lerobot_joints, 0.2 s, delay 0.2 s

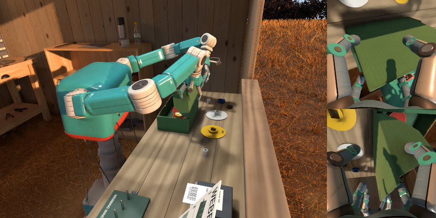R joints 101 38 -63 75 117 -84 -69, 499 -15 1020, -10 46 -88, -63 66 41, 93, tips 0 -54 123, 57 0 123, 0 53 123, -53 0 123. L joints 97 51 -65 64 -57 102 -15, 528 187 1020, -23 -40 -89, 57 -79 20, 97, tips 0 53 123, 54 0 123, 0 -57 122, -52 0 123. Torso joints 324. Base. Camera 540 -960 1401, -17 88 -45, 98 17 -5
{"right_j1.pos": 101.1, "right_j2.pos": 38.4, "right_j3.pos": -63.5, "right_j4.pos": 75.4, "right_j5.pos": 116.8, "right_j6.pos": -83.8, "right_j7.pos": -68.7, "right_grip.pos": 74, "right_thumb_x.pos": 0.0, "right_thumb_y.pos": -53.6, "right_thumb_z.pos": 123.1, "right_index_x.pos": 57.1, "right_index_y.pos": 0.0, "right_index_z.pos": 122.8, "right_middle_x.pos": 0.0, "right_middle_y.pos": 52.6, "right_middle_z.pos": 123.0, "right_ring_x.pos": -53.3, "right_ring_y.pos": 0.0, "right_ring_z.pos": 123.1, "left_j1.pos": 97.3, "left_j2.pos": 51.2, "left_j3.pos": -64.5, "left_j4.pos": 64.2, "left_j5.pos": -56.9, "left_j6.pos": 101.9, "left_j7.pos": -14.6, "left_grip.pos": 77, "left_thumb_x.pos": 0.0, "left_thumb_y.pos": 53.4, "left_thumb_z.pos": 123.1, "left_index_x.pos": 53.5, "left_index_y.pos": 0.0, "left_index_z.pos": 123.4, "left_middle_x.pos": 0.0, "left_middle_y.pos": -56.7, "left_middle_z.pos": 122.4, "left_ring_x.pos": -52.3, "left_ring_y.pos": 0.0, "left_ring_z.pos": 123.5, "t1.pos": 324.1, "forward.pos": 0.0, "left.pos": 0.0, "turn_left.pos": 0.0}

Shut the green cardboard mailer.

{"right_j1.pos": 100.9, "right_j2.pos": 38.3, "right_j3.pos": -63.6, "right_j4.pos": 75.7, "right_j5.pos": 116.4, "right_j6.pos": -83.0, "right_j7.pos": -68.1, "right_grip.pos": 71, "right_thumb_x.pos": 0.0, "right_thumb_y.pos": -53.0, "right_thumb_z.pos": 123.0, "right_index_x.pos": 48.0, "right_index_y.pos": 0.0, "right_index_z.pos": 124.0, "right_middle_x.pos": 0.0, "right_middle_y.pos": 49.0, "right_middle_z.pos": 123.6, "right_ring_x.pos": -52.8, "right_ring_y.pos": 0.0, "right_ring_z.pos": 123.1, "left_j1.pos": 97.1, "left_j2.pos": 51.1, "left_j3.pos": -64.5, "left_j4.pos": 64.7, "left_j5.pos": -57.0, "left_j6.pos": 101.2, "left_j7.pos": -14.1, "left_grip.pos": 64, "left_thumb_x.pos": 0.0, "left_thumb_y.pos": 53.6, "left_thumb_z.pos": 123.1, "left_index_x.pos": 53.9, "left_index_y.pos": 0.0, "left_index_z.pos": 123.4, "left_middle_x.pos": 0.0, "left_middle_y.pos": -49.5, "left_middle_z.pos": 123.5, "left_ring_x.pos": -48.2, "left_ring_y.pos": 0.0, "left_ring_z.pos": 123.7, "t1.pos": 323.9, "forward.pos": 0.2, "left.pos": 0.0, "turn_left.pos": 0.0}
